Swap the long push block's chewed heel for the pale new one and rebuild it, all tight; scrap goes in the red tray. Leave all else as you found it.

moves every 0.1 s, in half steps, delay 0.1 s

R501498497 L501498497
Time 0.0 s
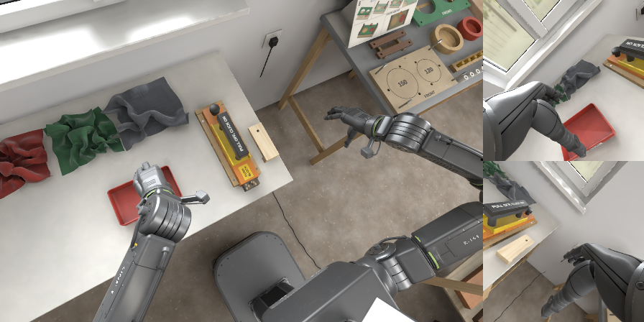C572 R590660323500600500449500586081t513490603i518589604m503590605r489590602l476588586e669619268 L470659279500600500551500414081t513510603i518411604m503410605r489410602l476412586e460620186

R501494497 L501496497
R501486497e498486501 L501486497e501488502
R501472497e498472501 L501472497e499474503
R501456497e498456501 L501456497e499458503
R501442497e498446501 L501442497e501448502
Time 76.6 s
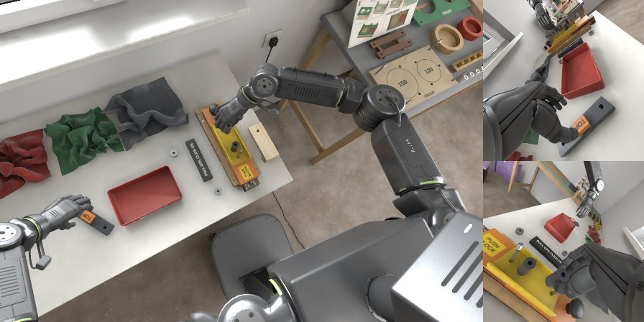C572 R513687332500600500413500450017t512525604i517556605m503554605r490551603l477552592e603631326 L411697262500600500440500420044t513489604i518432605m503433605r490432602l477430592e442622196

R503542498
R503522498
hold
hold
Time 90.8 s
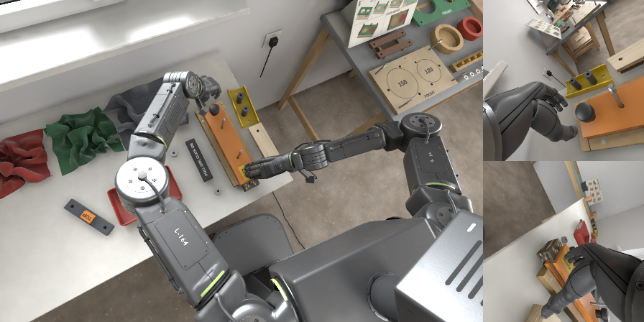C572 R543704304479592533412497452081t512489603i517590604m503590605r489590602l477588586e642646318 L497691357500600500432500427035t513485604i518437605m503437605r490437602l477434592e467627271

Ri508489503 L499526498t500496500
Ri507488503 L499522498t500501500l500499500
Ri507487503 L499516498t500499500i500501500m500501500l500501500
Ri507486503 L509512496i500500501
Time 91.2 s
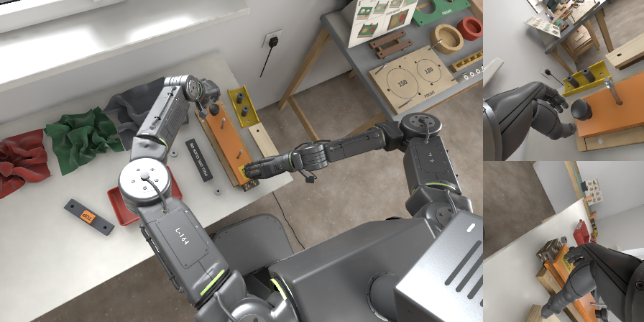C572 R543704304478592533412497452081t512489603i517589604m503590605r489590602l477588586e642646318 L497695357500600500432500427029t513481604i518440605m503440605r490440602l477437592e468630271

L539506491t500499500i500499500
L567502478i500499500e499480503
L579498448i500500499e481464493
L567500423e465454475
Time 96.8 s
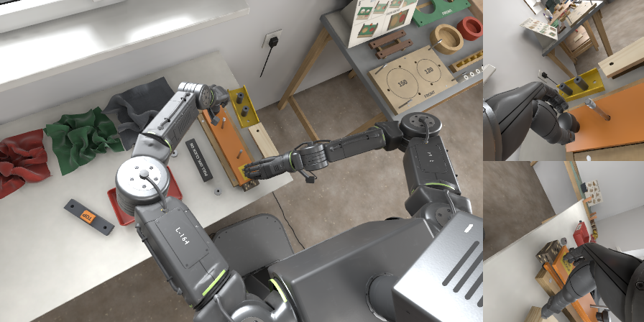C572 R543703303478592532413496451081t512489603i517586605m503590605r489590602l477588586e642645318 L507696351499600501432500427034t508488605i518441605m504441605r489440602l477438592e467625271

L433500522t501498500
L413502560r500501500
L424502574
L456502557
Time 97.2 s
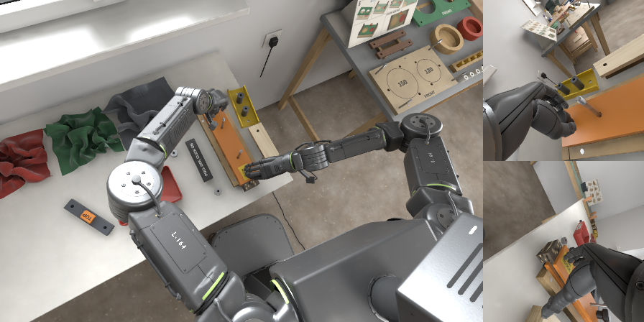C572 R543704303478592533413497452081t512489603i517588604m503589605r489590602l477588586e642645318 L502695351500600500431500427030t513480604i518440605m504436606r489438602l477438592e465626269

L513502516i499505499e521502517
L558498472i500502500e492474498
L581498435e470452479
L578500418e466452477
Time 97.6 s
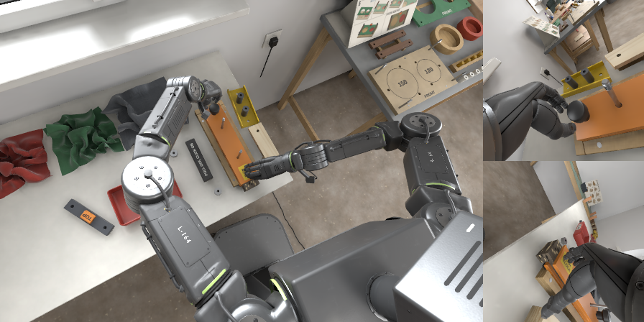C572 R543703303478592532413496451081t512489603i518587605m503590605r489590602l477588586e642645318 L500696356500600500432500427028t512481604i517441605m504441605r489440602l477438592e469628272

L557500434t506495500e476460482
L531500460
Lt501499500
hold
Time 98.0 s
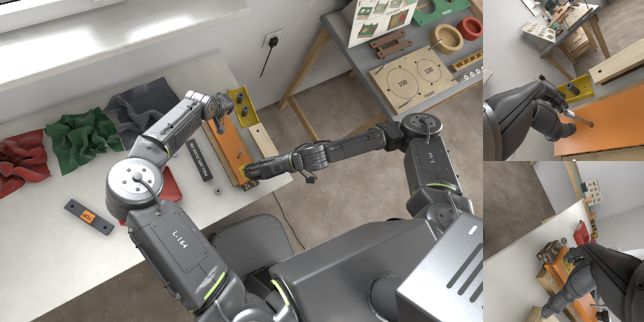C572 R543703303478592533413497451081t512489603i517587605m503590605r489590602l477588586e642645318 L510695346500600501432500427028t513481605i518441605m504441605r489440602l477438592e464621269

Ri505488503 Lt499500500
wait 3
L500500500
hold
L501500502
hold
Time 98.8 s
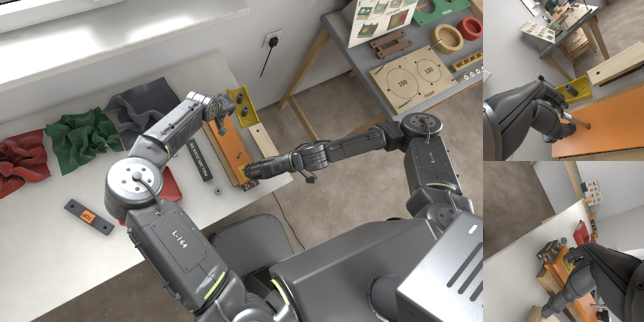C572 R543703303478592533413497451081t512489603i517587605m503590605r489590602l477588586e642645318 L510696346500600500432500427027t513481605i518441605m504441605r489440602l477438592e464621269

L500500500
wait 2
L481500500
L459500508
L429500534
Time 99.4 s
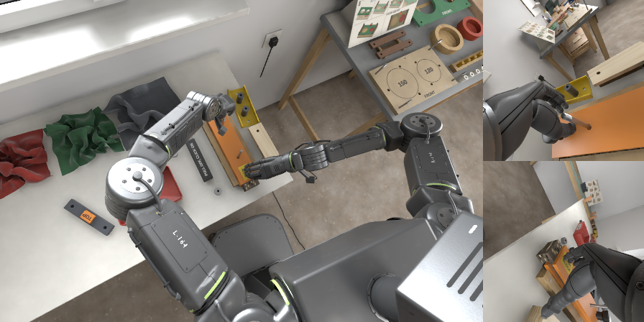C572 R543703303478592533413497451081t512489603i517587605m503589605r489590602l477588586e642645318 L510696346500600500432500427027t513481605i518441605m504441605r489440602l477438592e464621269

L412500563
L421500576
L447502566
L502502525
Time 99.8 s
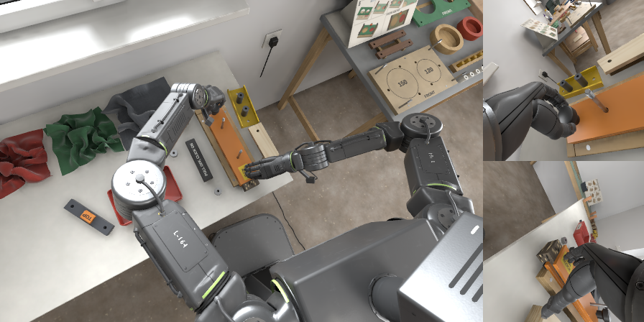C572 R543704303478592533413497452081t512489603i517588605m503589605r489590602l477588586e642645318 L500695354500600500431500427031t512481605i519436606m504438606r489439602l477438592e467628270

L552500480e498480504
L578500439e472454483
L576498419
L543498431t506496500
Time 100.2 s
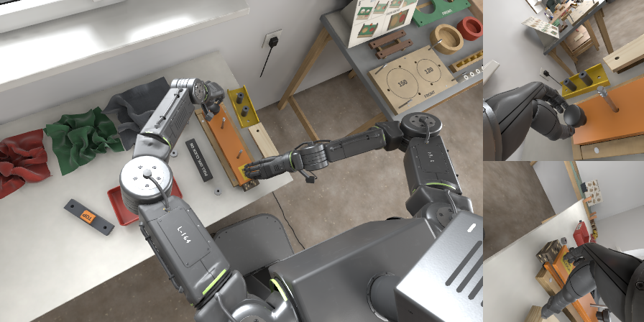C572 R543703303478592532413496451081t512489603i518587605m503589605r489590602l477588586e642645318 L502696355499600500432500427032t507485604i518441606m504441605r489440602l477438592e468627271

L499500465t505495500
L449500517t501498500
L419500558
L421500573t499500500
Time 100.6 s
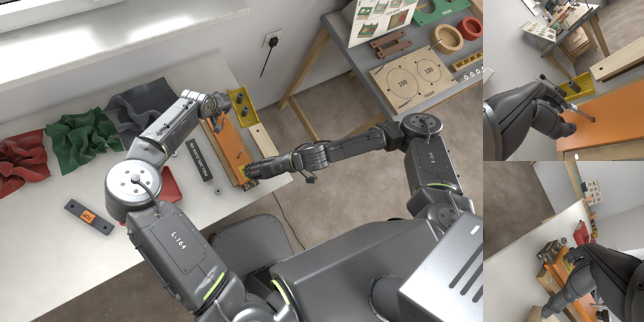C572 R543704303478592533413497452081t512489603i518587605m503589605r489590602l477588586e641645318 L506695348500600501432500427027t513481605i518441606m504441605r490437603l477438592e464623268

L446502564m499504499
L501502523
L552500480e497480502
L580500440e472454483
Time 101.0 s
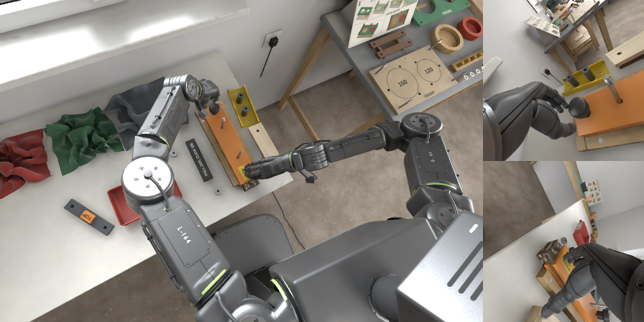C572 R543703303478592533413497451081t512489603i518587605m503590605r489590602l477588586e642645318 L497695358500600500432500427028t512481605i518441606m503440605r489440602l477438592e470629272

L579498420
L543502431t504496500
L497500466
L446500516
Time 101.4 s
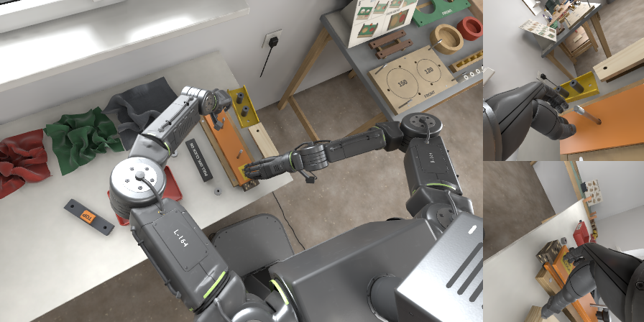C572 R543703303478592533413497451081t512489603i518586605m503590605r489590602l477588586e642645318 L508695348499600501432500427029t512482605i518441606m503440605r489440602l477438592e465622270

L419500558
L423502572
L451502563
L504502524e527506523
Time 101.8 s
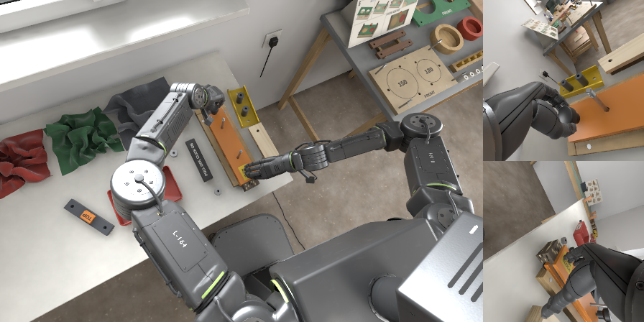C572 R543704303478592533413497452081t512489603i518587605m503590605r489590602l477588586e642645318 L499695354500600500432500427031t513481605i518437606m503439606r489440602l477438592e466627270

L547500484
L546500465
L522500464500498500500
L503500476500484500500
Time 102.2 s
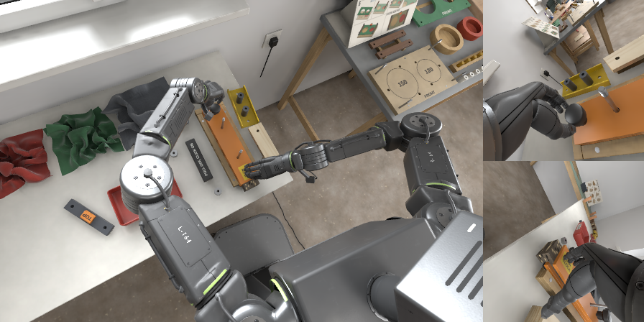C572 R543703303478592533413496451081t512489603i518587605m503589605r489590602l477588586e642645318 L502695355499600500432500427030t510484605i518441606m503440605r489440602l477438592e468627272

L498498487500470500500t503496499
L498492494500460500500t503496499
L499488496499458498500
L501482497499464498500t502496500
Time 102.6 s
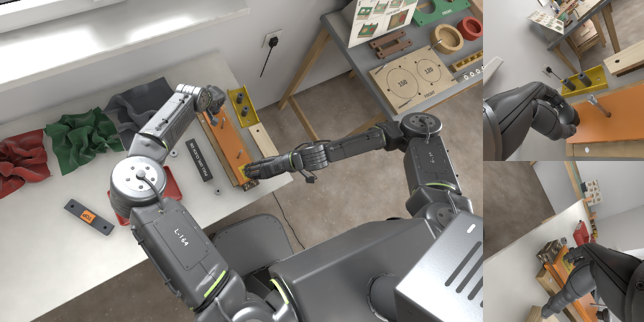C572 R543703303478592533413496451081t512489603i518587605m503589605r489590602l477588586e642645318 L502695353499600500441500419031t512483604i518439606m503440605r489440602l477438592e466622270

L499480498499474498500i500503499
Le508468504
L499492498500492500500t500495499
hold
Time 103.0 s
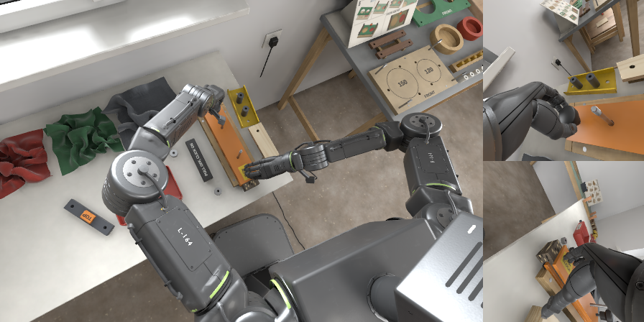C572 R543703303478592533413497451081t512489603i518587605m503589605r489590602l477588586e642645318 L502693352500600500455500411031t514483605i518439605m503440605r489440602l477438592e466615271

Li499504499
Lt500495499
Lm501502499
R502512503 L499496498i500503499r500503500l500502500
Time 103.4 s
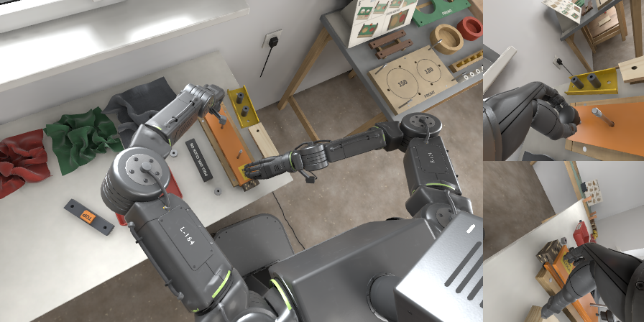C572 R543703303478592533413497451081t512489603i518587605m503589605r489590602l477588586e642645318 L502692352500600500456500410030t513482605i517439605m503440605r489440602l477438592e467613271

R501494502 L495480496t500489498i500505499m500503499r500505500l500505500
R496474501502500492500 L486464490t501483496i500508499m500504499
R467464498491500487500 L458466473t501481495i500509498m500505499
R435460495479500483500 L428478452500502500500i500510498
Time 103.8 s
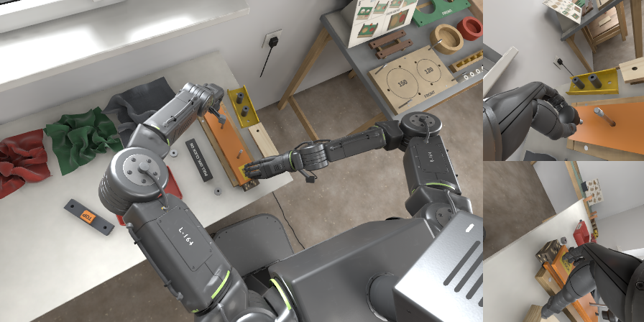C572 R543703303480592533413498452081t512489603i521582606m503589605r489590602l477588586e641645318 L501690352500600500456500410029t513481604i517439605m503440605r489444602l477442592e466611270

R409470514469498478500i497508498 L402492431500506500500m500506498
R399482543462498475500i496513497 L386504417500512500500i499511498m500507498e422528407
R402490581459496474500 L385510408500524500500e426540402
R410494607457496475500i498506498 L391510404500534500500e433546398
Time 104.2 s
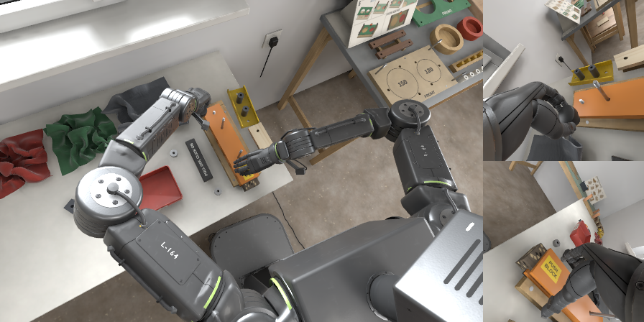C572 R532698305490598520413501451081t512489603i520583606m503589605r489590602l477588586e626640324 L488688344500600500454500411028t513480604i518438605m503440605r489445602l477443592e456612260

R425504612461496480500 L403510403500544500500
R439520600466496484500 L413510404500548500500
R460532567477498491500 L420510407500552500500
R480540535 L422514407499552498500
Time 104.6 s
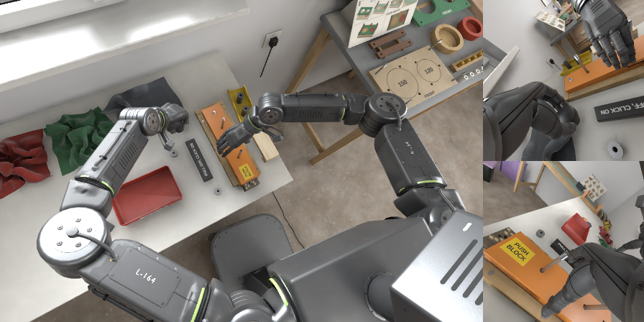C572 R519699321503600498414502449081t512489603i518587605m503589605r489590602l477588586e608639325 L472690330499600500438500422028t513480604i517439605m503440605r489445602l477443592e446619244

R494532513494500499500 L425526411499552498500e487530458
R502524503 L431542416499550498500
L448564436500538500500
L467582457500526500500
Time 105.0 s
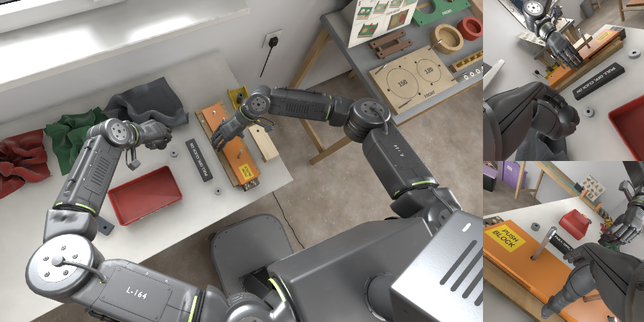C572 R516704326505600492415500448081t512489603i518587605m503589605r489590602l477588586e602643323 L459693316500600500419500442028t513480604i517439605m503440605r489445602l477443592e443624235

L483582478
L495570489
L501544494
hold
